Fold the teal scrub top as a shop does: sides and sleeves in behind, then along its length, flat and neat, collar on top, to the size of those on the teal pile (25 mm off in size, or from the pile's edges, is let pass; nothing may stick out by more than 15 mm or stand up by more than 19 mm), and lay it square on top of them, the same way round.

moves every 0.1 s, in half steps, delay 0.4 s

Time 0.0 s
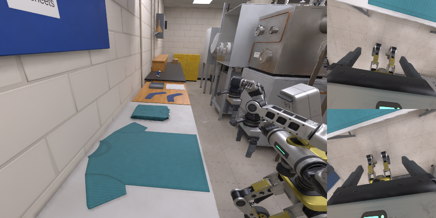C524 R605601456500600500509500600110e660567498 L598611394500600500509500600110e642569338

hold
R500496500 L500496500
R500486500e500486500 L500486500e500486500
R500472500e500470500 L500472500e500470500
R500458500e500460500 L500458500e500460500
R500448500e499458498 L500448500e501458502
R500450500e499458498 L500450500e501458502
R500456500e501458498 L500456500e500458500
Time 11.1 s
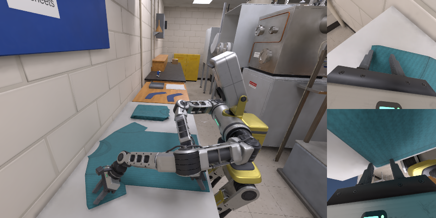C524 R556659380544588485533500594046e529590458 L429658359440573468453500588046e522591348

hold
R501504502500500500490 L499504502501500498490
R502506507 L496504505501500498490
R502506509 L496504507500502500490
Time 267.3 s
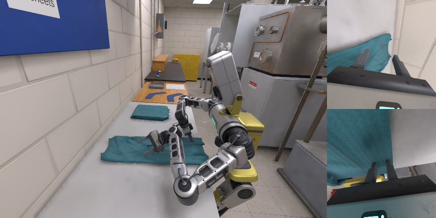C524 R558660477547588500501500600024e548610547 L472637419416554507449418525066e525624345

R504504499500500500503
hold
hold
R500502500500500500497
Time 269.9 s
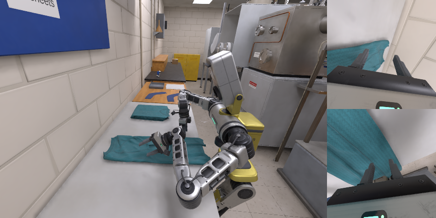C524 R543644474515599496535498593041e545598547 L476636415416553505447415503070e527622342

R450494492497526524503
R452494494495526524500
R452494494493524523503
R452494494491524524500
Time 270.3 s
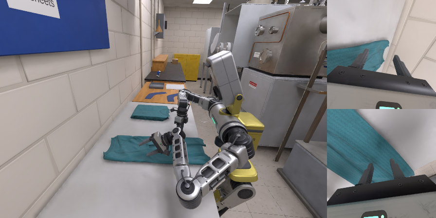C524 R531642472495600496555506583047e544596546 L476636415416553505447415503070e527622342

R452494492491526524500e498498499
R452494494491526524500e497500497
R452494494491524524505e496504499
R454494495489524524500e495504494
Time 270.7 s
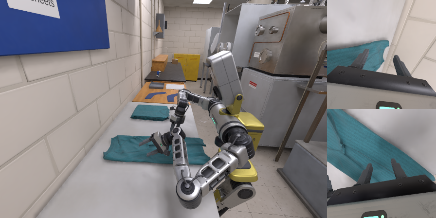C524 R521641471477597494567520571053e544596545 L476636415416553505447415503070e527622342

R454494495489524524500
R454496495487522523500
R454496495487522523505
R454494495487524523500
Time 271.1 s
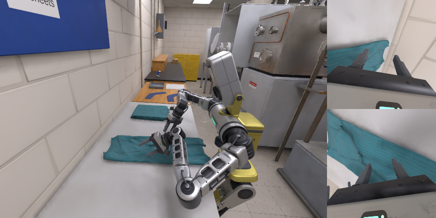C524 R512640470461592493574535558058e543596545 L476636415415553505447415503070e526622342

R454494495487524523500
R455494497487522523500
R456494495486522525504
R456494495486522525500
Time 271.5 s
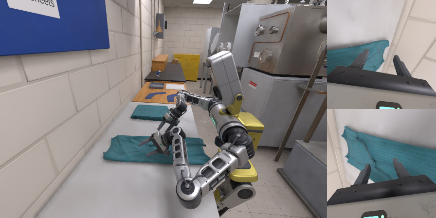C524 R502639469445583493575553541063e542598544 L476636415416553505447415503070e527622342

R455494497487522523500
R455496497485522523500
R457496498485522523503
R467496499488518519500
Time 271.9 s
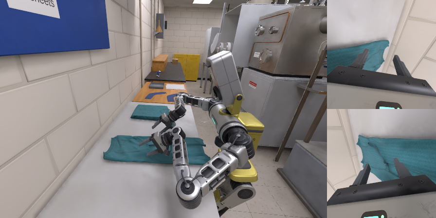C524 R490637468428570497568571519067e539602541 L476636415416553505447415503070e527622342

R478496498492512514500
R488498499496506507500
hold
hold
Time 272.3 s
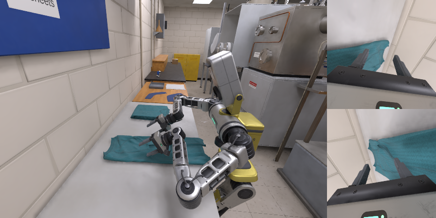C524 R481636467418557503557582501070e537606537 L476636415416553505447415503070e527622342

R500500500
B499500501
B493500506
B481500517
B466499530
R503496497 L505498497 B454498541
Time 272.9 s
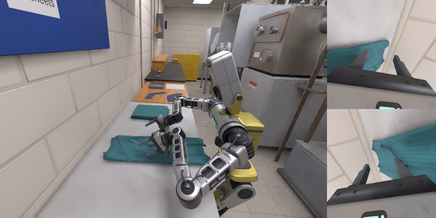C524 R479636467416553505553585497070e536608536 L476636415416553505447415503070e527622342

L503498497 B445498549
B440497554
B438497557
R502500501 B439497556
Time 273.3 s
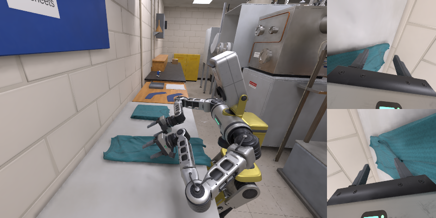C524 R484636461416554501554584499070e538608532 L484636408416553501447416500070e538622338

B443497552
B450497545
B460498536
B473499525
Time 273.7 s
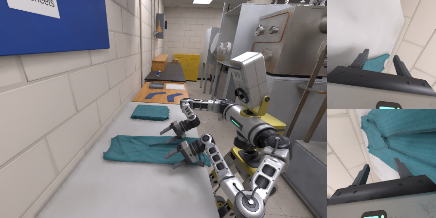C524 R507636442416553488553585508070e548608521 L515636390416553488447415492070e580622329

R498502501500500500500 L498502501 B487500512
B493500499
B487501488
B473501478
